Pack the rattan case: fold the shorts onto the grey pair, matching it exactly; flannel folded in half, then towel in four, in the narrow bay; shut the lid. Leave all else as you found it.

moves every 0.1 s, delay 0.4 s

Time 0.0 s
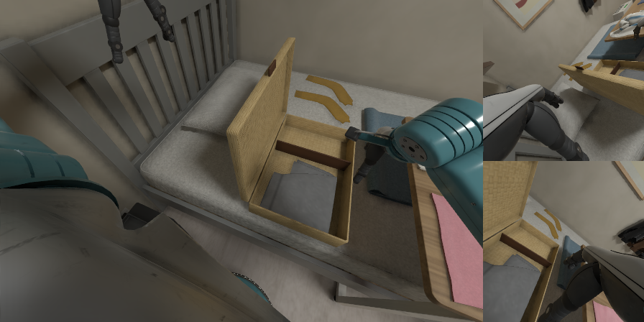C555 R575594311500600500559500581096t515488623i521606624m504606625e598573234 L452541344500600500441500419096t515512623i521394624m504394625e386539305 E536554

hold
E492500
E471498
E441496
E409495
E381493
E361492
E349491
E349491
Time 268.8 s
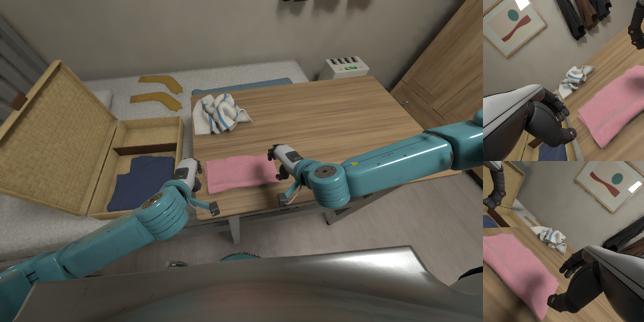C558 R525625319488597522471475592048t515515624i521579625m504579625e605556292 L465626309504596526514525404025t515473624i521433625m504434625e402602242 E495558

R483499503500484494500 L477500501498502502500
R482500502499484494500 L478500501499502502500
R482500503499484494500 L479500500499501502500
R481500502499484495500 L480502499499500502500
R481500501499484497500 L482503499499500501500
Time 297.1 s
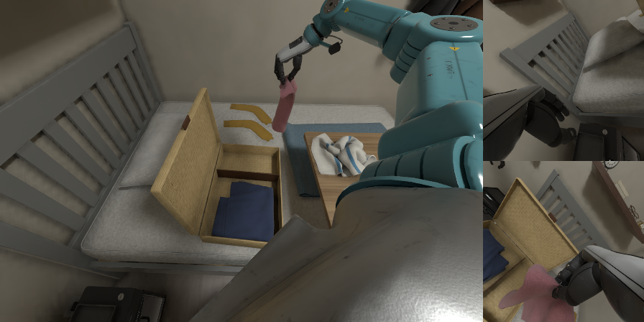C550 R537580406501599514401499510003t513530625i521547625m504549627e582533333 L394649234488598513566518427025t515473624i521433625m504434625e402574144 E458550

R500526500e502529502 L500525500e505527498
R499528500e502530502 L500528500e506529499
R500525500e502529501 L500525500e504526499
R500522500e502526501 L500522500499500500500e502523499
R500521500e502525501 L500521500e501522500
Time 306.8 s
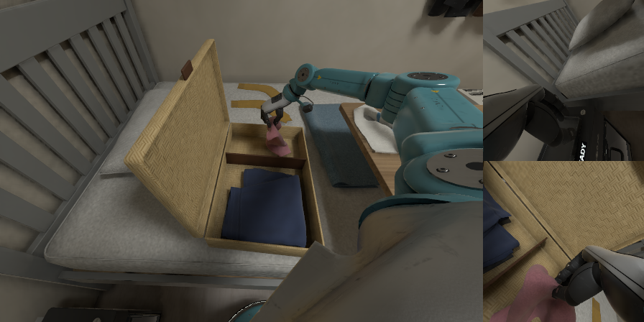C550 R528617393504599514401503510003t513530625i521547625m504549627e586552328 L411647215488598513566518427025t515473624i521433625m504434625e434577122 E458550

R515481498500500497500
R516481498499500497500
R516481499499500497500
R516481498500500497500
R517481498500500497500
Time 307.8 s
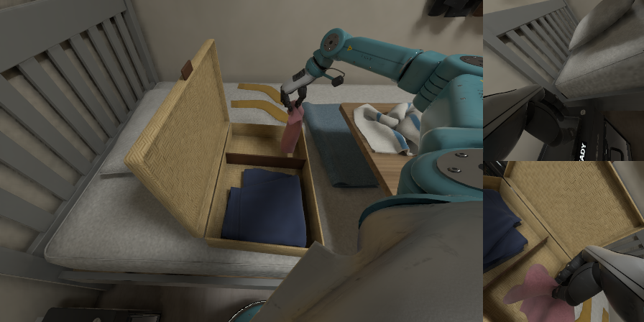C550 R545597391513598513401512510003t513530625i521547625m504549627e595543323 L411647215488598513566518427025t515473624i521433625m504434625e434577122 E458550

R519484498500500497500
R520485498500500496500
R521485498500500496500
R520485498499500497500
R518487498499500497500
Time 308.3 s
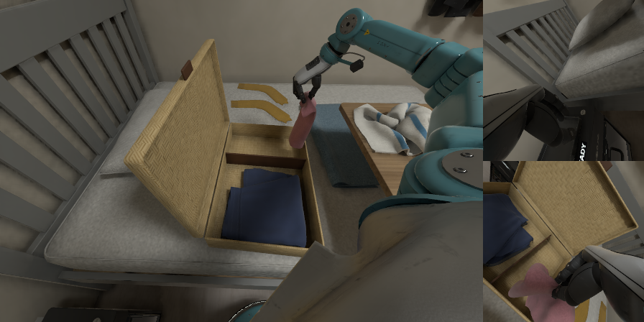C550 R555588390519597513402518510003t513530625i521547624m504548626e598541321 L411647215488598513566518427025t515473624i521433625m504434625e434577122 E458550

R516490498500500497500
R512493499
R509495499500500498500
hold
R501499500
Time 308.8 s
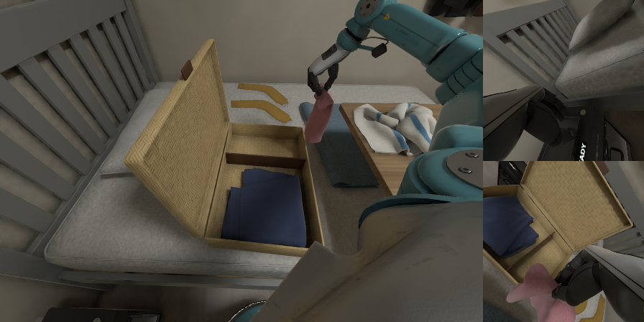C550 R565580389524596512403523509003t513529625i521547624m504548626e600539319 L411647215488598513566518427025t515473624i521433625m504434625e434577122 E458550

hold
hold
hold
hold
hold
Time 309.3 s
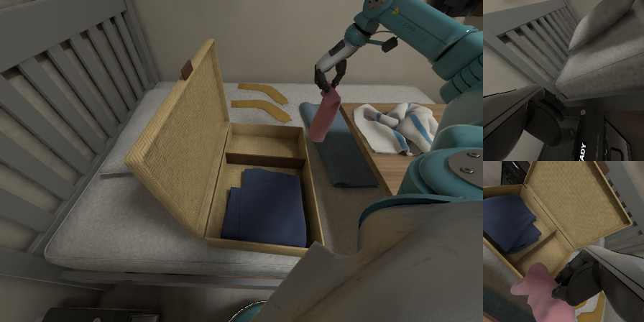C550 R569578389526596512404525510003t513529625i521547624m504548626e601538318 L411647215488598513566518427025t515473624i521433625m504434625e434577122 E458550

hold
hold
hold
hold
hold
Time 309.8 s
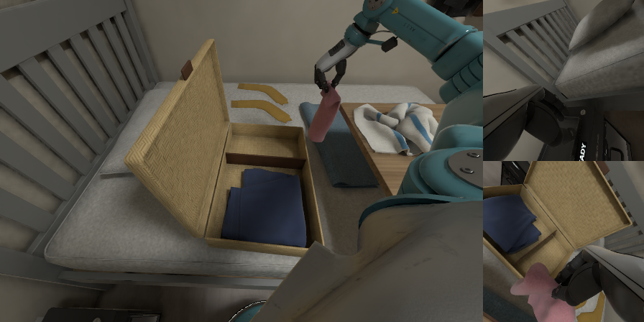C550 R569578389526596512404525510003t513529625i521547624m504548626e601539318 L411647215488598513566518427025t515473624i521433625m504434625e434577122 E458550

hold
hold
hold
hold
hold
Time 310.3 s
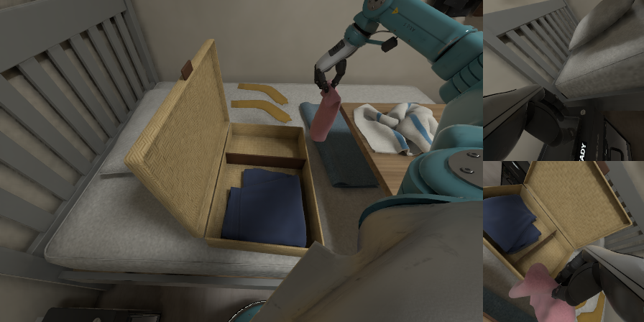C550 R569578389526596512404525510003t513529625i521547624m504548626e601539318 L411647215488598513566518427025t515473624i521433625m504434625e434577122 E458550

hold
hold
hold
hold
R502502500
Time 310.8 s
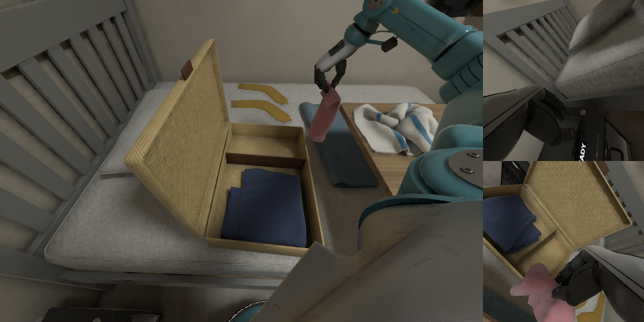C550 R569578389526596512404525510003t513529625i521547624m504548626e601539318 L411647215488598513566518427025t515473624i521433625m504434625e434577122 E458550

R504504500500500499500
R506507500500500498500
R508509499500500497500
R509512499500500496500
R509515499500500496500
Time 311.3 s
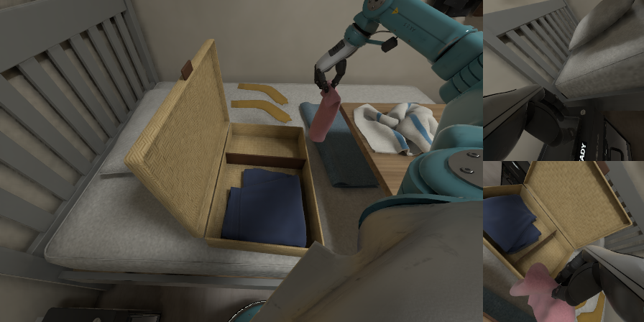C550 R569578389526596512404525510003t513529625i521547624m504548626e601539318 L411647215488598513566518427025t515473624i521433625m504434625e434577122 E458550

R507516500500500496500
R504517500500500496500
R501518500500500496500
R500518500500500496500
R499518500500500496500
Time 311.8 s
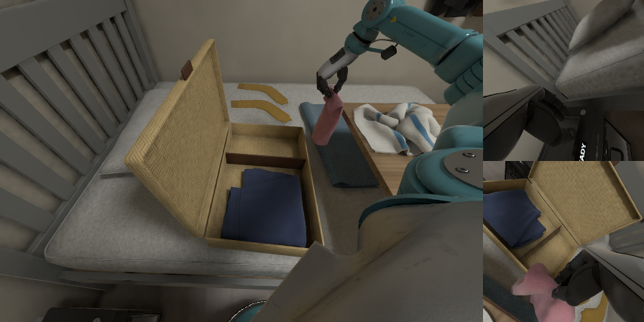C550 R573583389531594512405530510003t513529625i521546624m504548626e602538317 L411647215488598513566518427025t515473624i521433625m504434625e434577122 E458550

R498518500500500496500
R498518500500499496500
R498518500500500497500
R498518500500500497500
R497517500
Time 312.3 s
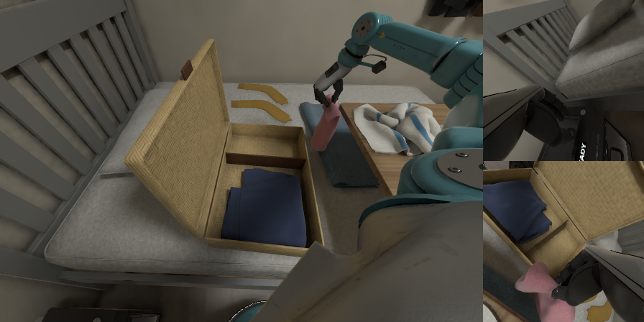C550 R575593389537592512407536510003t513529625i521546624m504548626e602539317 L411647215488598513566518427025t515473624i521433625m504434625e434577122 E458550

R494517500
R493517500500500499500
R492516501
R491515501500500499500
R490514501
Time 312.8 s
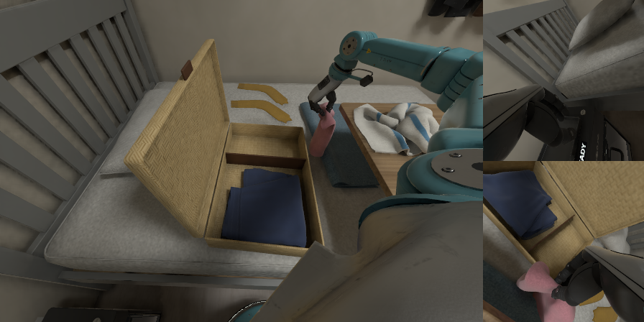C550 R573602389542590512409541510003t513529625i521546624m504548626e600541319 L411647215488598513566518427025t515473624i521433625m504434625e434577122 E458550

R489514502500500499500
R489514502
R489515501
R489514501
R488513501
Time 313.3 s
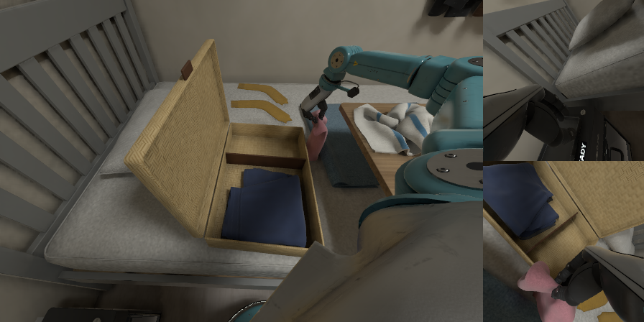C550 R569610389543589512410542509003t513529625i521546624m504548626e598543321 L411647215488598513566518427025t515473624i521433625m504434625e434577122 E458550

R488513501e492502506
R487513501
R487511501
R487513501
R487512501
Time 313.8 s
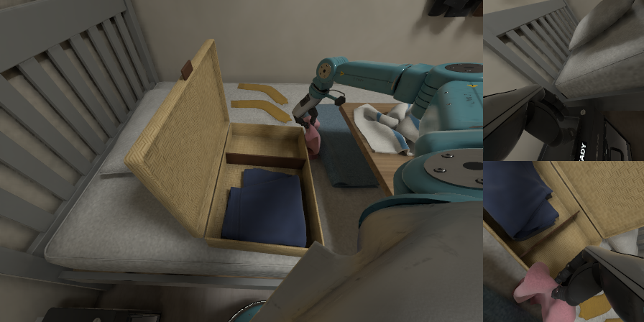C550 R563618390544589512410543509003t513529625i521546624m504548626e594547323 L411647215488598513566518427025t515473624i521433625m504434625e434577122 E458550

R486511501
R486511501
R486511501500500501500
R486511502
R486510502501500502500
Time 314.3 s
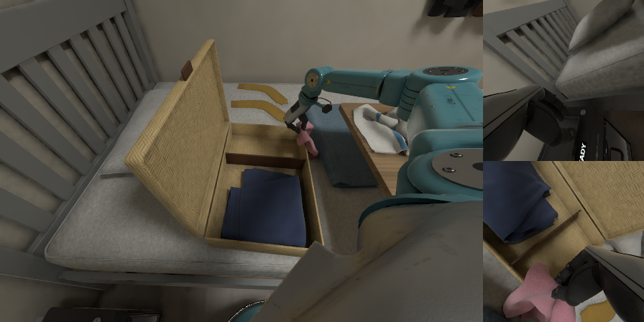C550 R556624390544589512410543509003t513529625i521546624m504548626e590549327 L411647215488598513566518427025t515473624i521433625m504434625e434578122 E458550

R487509501
R489508501500500501500
R491506501
R494504501
R498502500
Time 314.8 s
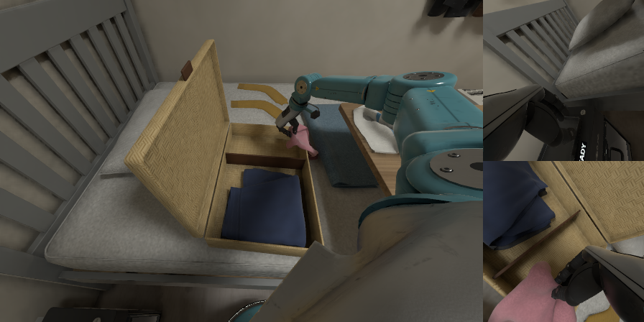C550 R549630391542590512409541510003t513529625i521546624m504548626e585552329 L411647215488598513566518427025t515473624i521433625m504434625e434578122 E458550

R499501500
hold
hold
hold
hold
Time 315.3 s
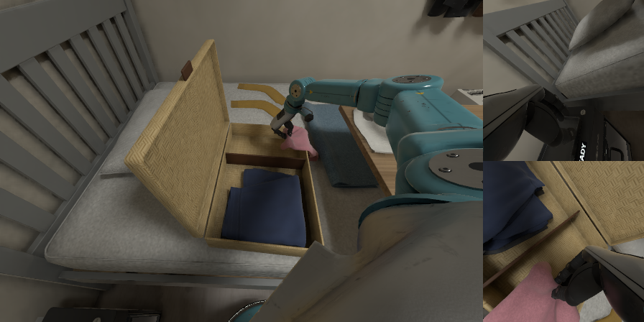C550 R545633392541590512409540510003t513529625i521546624m504548626e582554330 L411647215488598513566518427025t515473624i521433625m504434625e434578122 E458550

hold
R498501500500500501500
R496503499
R494505499500499501500
R491506498500499501500
R489507499500500502500
R487507499500500502500
R487507499500500502500
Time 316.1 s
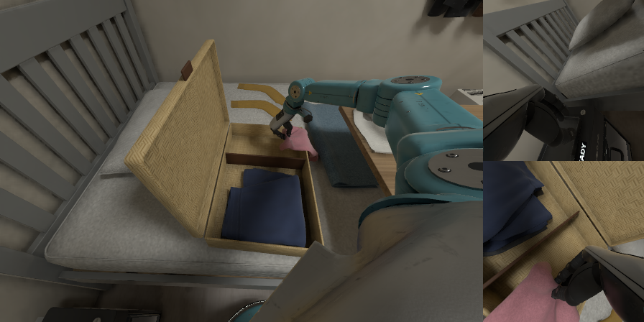C550 R544634391540591512408539510003t513529625i521546624m504548626e582555330 L411647215488598513566518427025t515473624i521433625m504434625e434578122 E458550

R486507499500500502500
R486507499500500502500
R486507499500500502500
R486506499501500502500
R486506500501500503500
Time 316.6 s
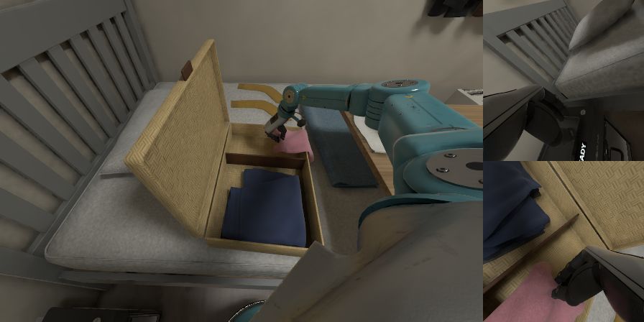C550 R538638391537592512407536509003t513529625i521546624m504548626e579557331 L411647215488598513566518427025t515473624i521433625m504434625e434578122 E458550

R485505500500499504500
R485504500500500504500
R485504500500500504500
R485504500500500504500
R486504501500500504500
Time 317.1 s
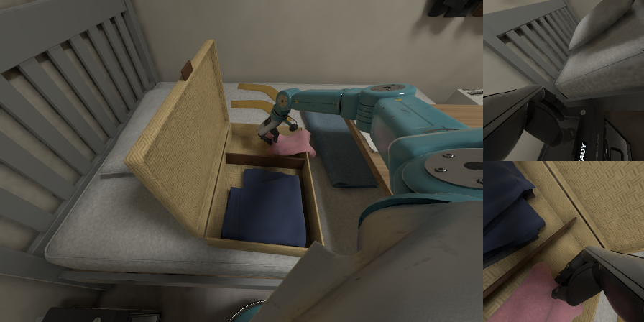C550 R530641391533594513406532509003t513529625i521546624m504548626e575560332 L411647215488598513566518427025t515473624i521433625m504434625e434578122 E458550

R485503501501500504500
R485503501501500504500
R485503501500500505500
R485503501500500505500
R486502502500500505500
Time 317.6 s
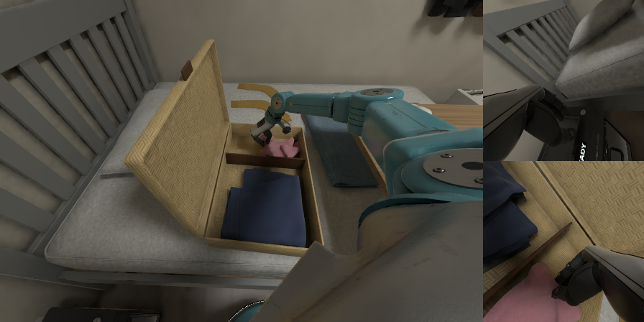C550 R522643391526596512404525509003t513529625i521547624m504548626e572562332 L411647215488598513566518427025t515473624i521433625m504434625e434578122 E458550

R485502502501500506500
R485502502501500506500
R486502502500499506500t507542481
R486502502500500506500
R487502502500500505500
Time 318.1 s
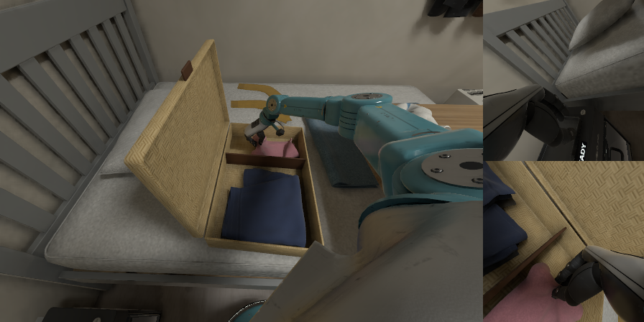C550 R514644392518598513402516510003t513529625i521547624m504548626e568565333 L411647215488598513566518427025t515473624i521433625m504434625e434578122 E458550

R488501502500500504500
R491501502500500503500
R494501500500500503500
R497500500
hold
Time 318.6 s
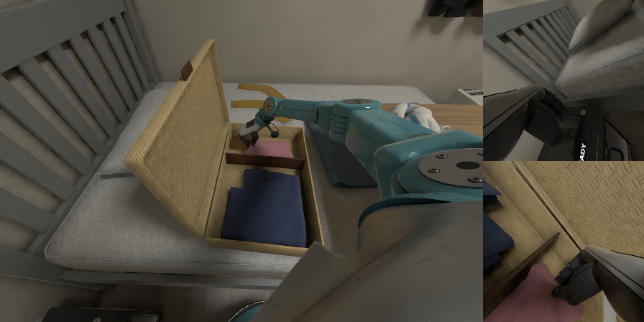C550 R506646393508599513401507509003t513530625i521547625m504549627e564568333 L411647215488598513566518427025t515473624i521433625m504434625e434578122 E458550

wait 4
R500501500
R500502501
R499503501499500501500
R499504502498500501500
R499505502498500501500
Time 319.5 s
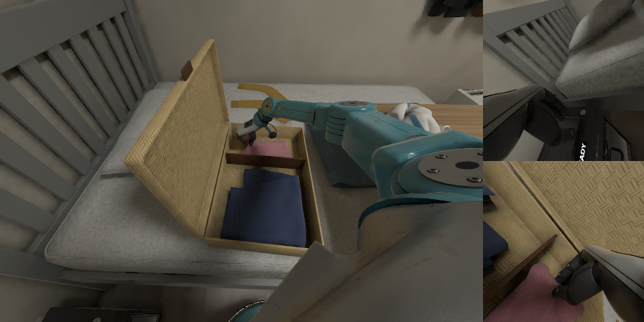C550 R504646393505599513401504509003t513530625i521547625m504549627e562569333 L411647215488598513566518427025t515473624i521433625m504434625e434578122 E458550

R499506503498500501500
R500506502498500502500
R500506502498500502500
R500506501498500501500
R500505502
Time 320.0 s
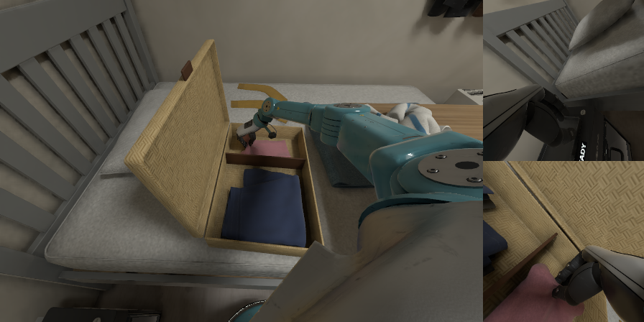C550 R504647394504599511400503509003t513530625i521547625m504549627e559571332 L411647215488598513566518427025t515473624i521433625m504434625e434578122 E458550

R500505501499500501500
R501506501
R501506501
R501506500
R502506500
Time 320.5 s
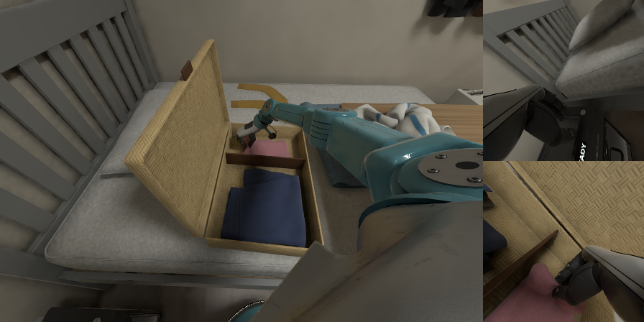C550 R504651394502600508400501509003t513530625i521547625m504549627e552573332 L411647215488598513566518427025t515473624i521433625m504434625e434578122 E458550

R502506500
R502505500
R502505500e493501500
Re495501500
R500500500
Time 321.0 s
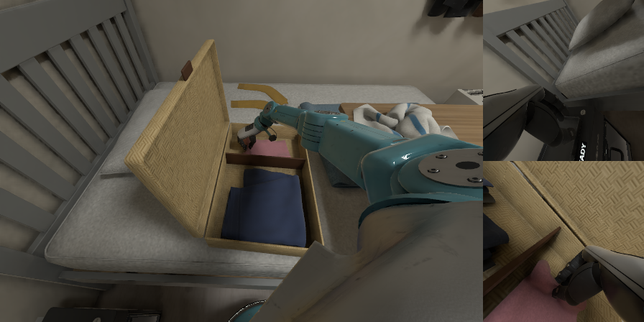C550 R504654395501600508400500509003t513530625i521548625m504549627e548575331 L411647215488598513566518427025t515473624i521433625m504434625e434578122 E458550

hold
hold
hold
hold
hold
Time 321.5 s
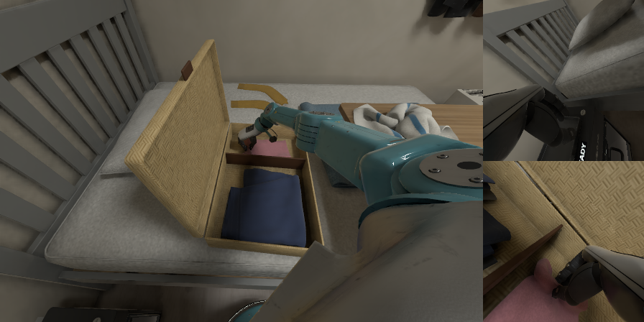C550 R505655395501600508400500509003t513530625i521547625m504549627e546575331 L411647215488598513566518427025t515473624i521433625m504434625e434578122 E458550

hold
R501501500
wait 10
Rt506540482i496477487m501486491
R500501500t505527490i498490495m500497496
R499501500t503502498i500514501m500515499
R498500500t502486500i500526501m500529501
R497500500t503482500i500527500m501524500
R497500500t502481500i500524498m500517498
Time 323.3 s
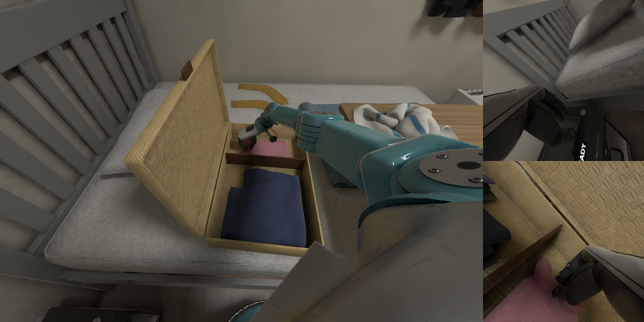C550 R505655395501600508400500509003t513530625i521547625m504549627e546575331 L411647215488598513566518427025t515473624i521433625m504434625e434578122 E458550

R497500500t500492500i500510499m500506498
R498500500t500499500i500502500
R498500500
R497500500
R497500500
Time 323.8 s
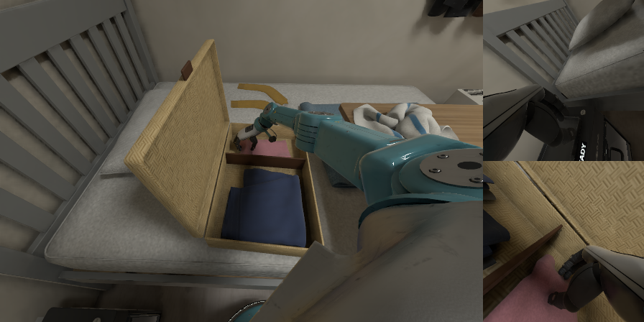C550 R504655395501600508400500509045t516516624i521576625m504576626e544575331 L411647215488598513566518427025t515473624i521433625m504434625e434578122 E458550

R498501500
R498501500
R497501500
R497501500
hold
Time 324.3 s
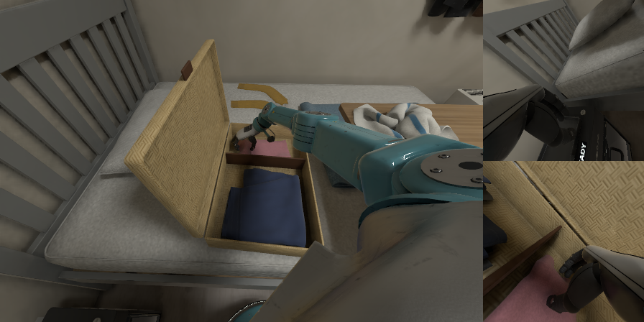C550 R503655395501600508400500509049t516515624i521579625m504579625e543575331 L411647215488598513566518427025t515473624i521433625m504434625e434578122 E458550

Rt499501500
hold
hold
R501497501
R502493501
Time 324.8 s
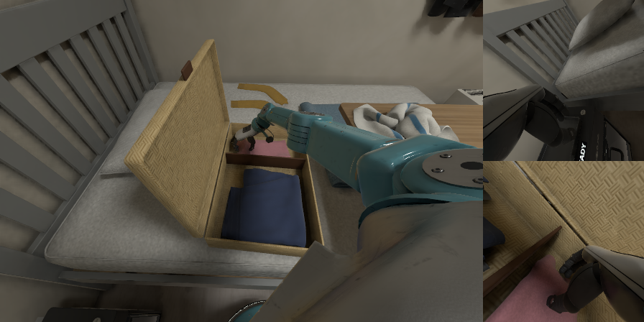C550 R501655395501600508400500509049t516515624i521579625m504579625e539575331 L411647215488598513566518427025t515473624i521433625m504434625e434578122 E458550

R503489499501501500500
R504485498
R505482497502500501500
R505479498502500501500
R507478497
R507478497501500500500
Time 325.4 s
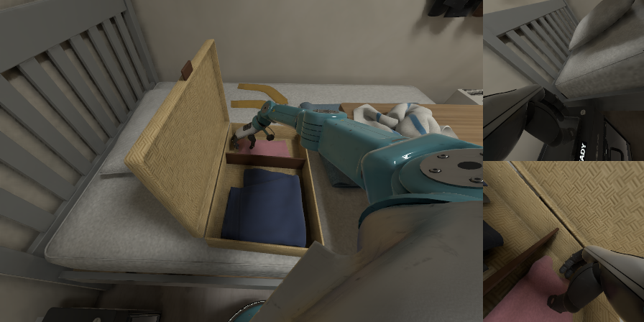C550 R502652395502600508401501510048t515516624i521579625m504579625e547574332 L411647215488598513566518427025t515473624i521433625m504434625e434578122 E458550

R507479496
R508479496501500500500
R509479497
R510480496501500500500
R509483496
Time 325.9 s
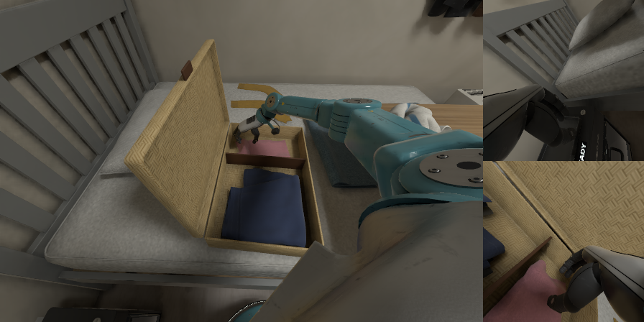C550 R505641393501599511401500510048t515516624i521579625m504579625e564568333 L411647215488598513566518427025t515473624i521433625m504434625e434578122 E458550

R508485497
R506489498
R505492498
R503496499
hold
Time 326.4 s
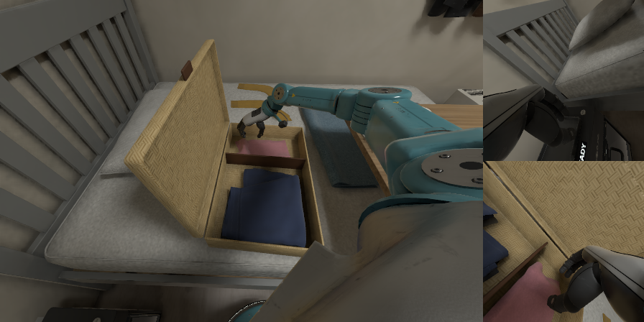C550 R510631392501599513401500510048t515516624i521579625m504579625e574561332 L411647215488598513566518427025t515473624i521433625m504434625e434578122 E458550

R499500500501500500500
hold
R500500500
hold
R500501500500500501500t500505500i500495500m500496500
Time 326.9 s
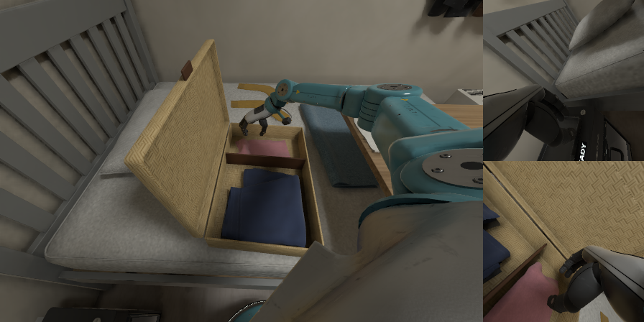C550 R512628391501599513401500510048t515516624i521579625m504579625e577559331 L411647215488598513566518427025t515473624i521433625m504434625e434578122 E458550

R499503501500500502500
R497505501500500503500i500495500m500496500
R496508501500499505500t500504500i500495500m500496500
R495510502500499507500t500504500i500495500m500496500
R494512503500500507500i500495500m500496500
R493513503501500508500t500504500i500495500m500496500
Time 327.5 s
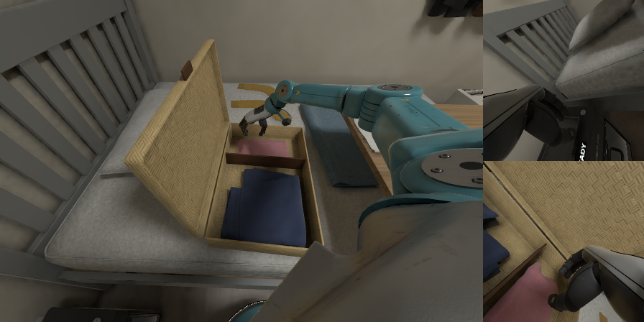C550 R511628391500599514401499510042t515519624i521575625m504576625e577559331 L411647215488598513566518427025t515473624i521433625m504434625e434578122 E458550

R493514502501500508500t500504500i500495500m500496500
R494514502500500508500t500504500i500495500m500496500
R493513502500500507500t500504500i500495500m500496500
R493513502500500506500t500504500i500495500m500496500
R492513503501500505500t500505500i500495500m500496500
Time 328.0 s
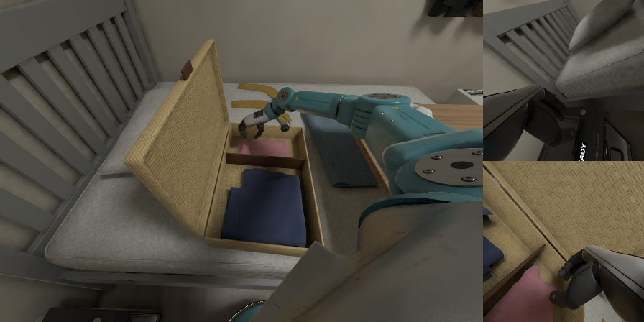C550 R508634392489598514401487510031t515524624i521568625m504570625e574565331 L411647215488598513566518427025t515473624i521433625m504434625e434578122 E458550

R492514503501500504500t500504500i500495500m500496500
R492513503500500504500t500504500m500496500
R493512503500500504500t500505500m500496500
R493511503501500503500t500505500m500496500
R494509502500500502500t500501500i500499500m500501500
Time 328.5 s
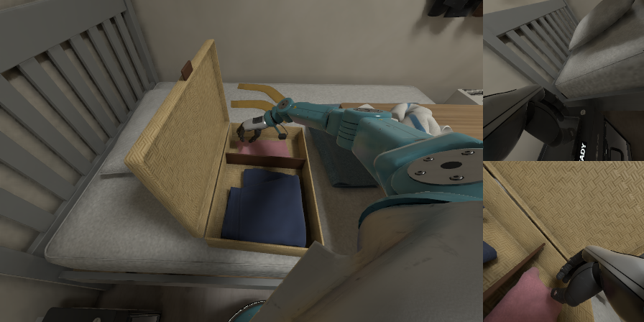C550 R504641394477596514404475509018t515530624i521560625m504564625e568573329 L411647215488598513566518427025t515473624i521433625m504434625e434578122 E458550

R496506501500500502500t500507497i500494498m500498499
R498504501t500502500i500499500m500498500
Rt500505499i500497499m500498500
Rt501511496i500493497m500497498
R500500500t502520492i499488495m500494497
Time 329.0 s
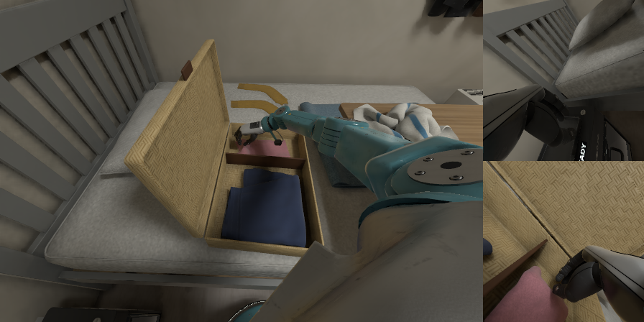C550 R500646395471594515405469509007t515536625i521557625m504559625e559578329 L411647215488598513566518427025t515473624i521433625m504434625e434578122 E458550

Rt500496501i500504501m500499501
hold
hold
hold
R500501500
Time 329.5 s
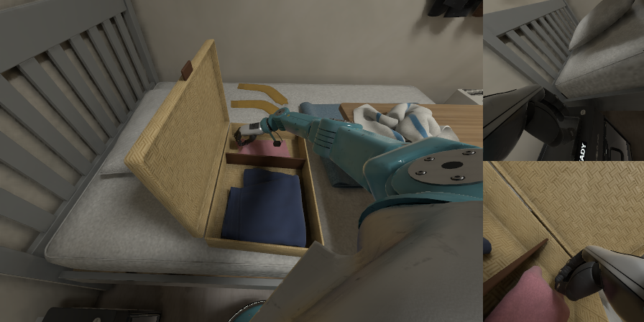C550 R499647395470594515406468509000t515544622i521552624m504555623e557579329 L411647215488598513566518427025t515473624i521433625m504434625e434578122 E458550

R500502500501501499500
R499504500502501498500
R499505499503501498500
R497506499503501498500
R498506500503501498500
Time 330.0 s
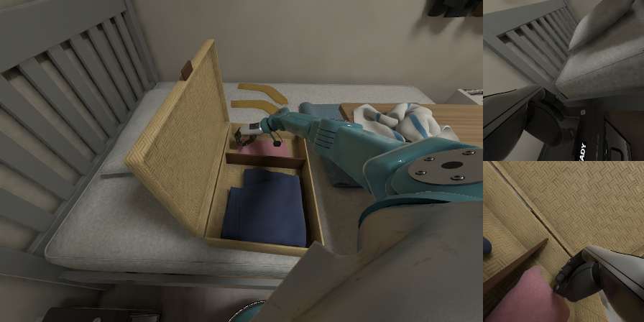C550 R500648395470594515406468509004t515538624i521556625m504556625e557579329 L411647215488598513566518427025t515473624i521433625m504434625e434578122 E458550

R497506500502501498500
R498506500502501498500
R497505500
R497505500501500499500
R497505500
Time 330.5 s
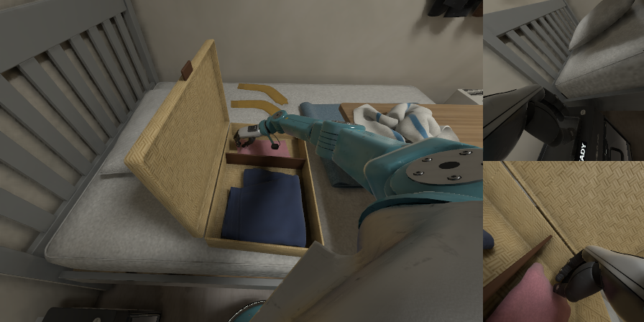C550 R499650395473594520405471509004t515538624i521556625m504556625e558580328 L411647215488598513566518427025t515473624i521433625m504434625e434578122 E458550

R497505500
R496504500
R496504500
R495503500t500499501
R494502500
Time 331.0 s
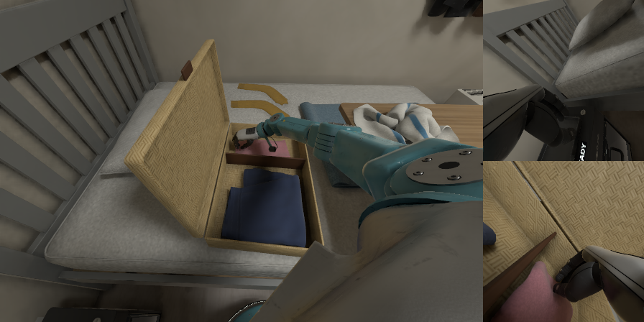C550 R498653395476595522404473510004t515538624i521556625m504556625e557581328 L411647215488598513566518427025t515473624i521433625m504434625e434578122 E458550

R495501501
R496501501t499500500
hold
Rt500501500
hold
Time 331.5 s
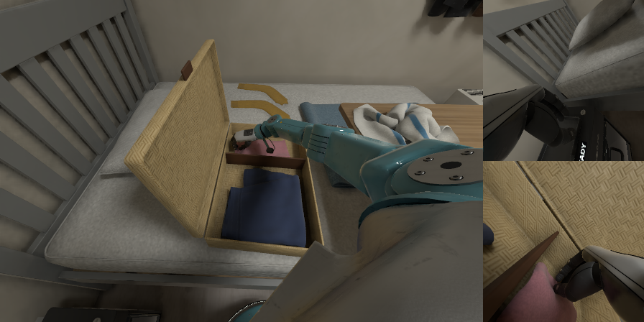C550 R495655395476594522404473510004t515537625i521556625m504556625e553582327 L411647215488598513566518427025t515473624i521433625m504434625e434578122 E458550

hold
R501495500t500497499i500503500m500503500
R503489499t500490499i500509500m500509500
R505483498t500485500i500514500m500514500
R506478498t500482500i500517500m500516500
R508472497500500499500t500485500i500515500m500516500
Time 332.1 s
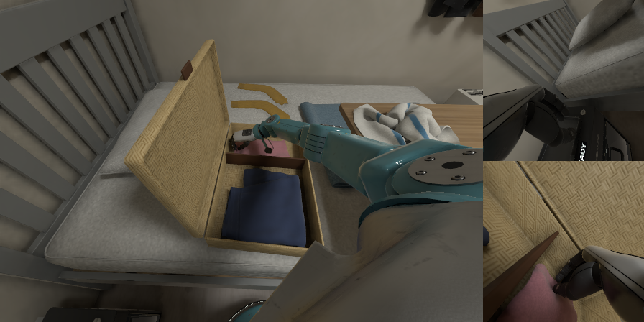C550 R494655395476594522404473510004t515537625i521556625m504556625e551582328 L411647215488598513566518427025t515473624i521433625m504434625e434578122 E458550

R511468496500500498500t500490500
R513468494499500497500
R514469494499499496500
R515470494499499496500
R516469494500500496500
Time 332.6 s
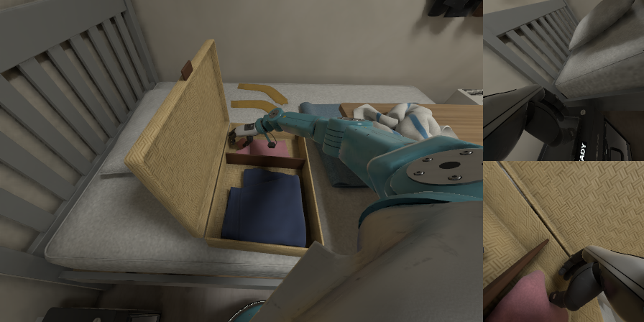C550 R497645394477595522404474510040t515519624i521575625m504574625e564576329 L411647215488598513566518427025t515473624i521433625m504434625e434578122 E458550

R516470494500500496500
R516471493499500496500
R516471493499502497500
R516470492500504499500
R516470491500506500500
